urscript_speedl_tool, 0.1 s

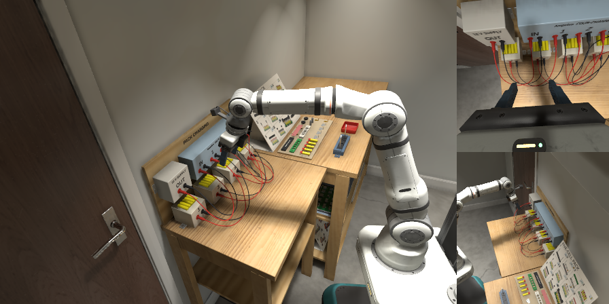R -64 548 802, -29 94 18, 51 0 86, 66. Base. Camera 821, -7 55 83, 99 12 0

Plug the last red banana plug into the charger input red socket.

halt
